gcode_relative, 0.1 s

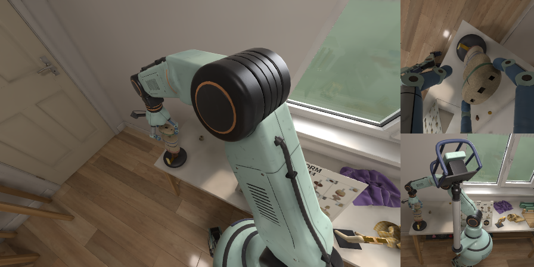R 456 333 292, 1 1 -100, 86 -51 0, 83, tips 0 -36 147, 50 26 149, -50 26 149. Base. Camera 45 202 790, 61 -6 -79, -10 -99 0

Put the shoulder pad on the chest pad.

G91 G1 X0.2 Y0.2 Z-2.5 A0.0 B0.0 C0.0 S68.8
